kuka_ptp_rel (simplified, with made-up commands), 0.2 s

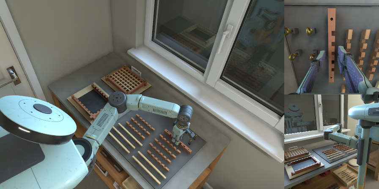R joints -34 97 86 89 83 94 26, 772 -103 50, 0 0 -100, -99 -14 0, 32. Torso joints 619. Base. Camera 141 -542 1250, 41 52 -75, 81 -58 4

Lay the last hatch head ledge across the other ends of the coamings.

PTP_REL {A1 0.10, A2 -0.42, A3 0.47, A4 0.04, A5 0.42, A6 -0.48, A7 -0.06}
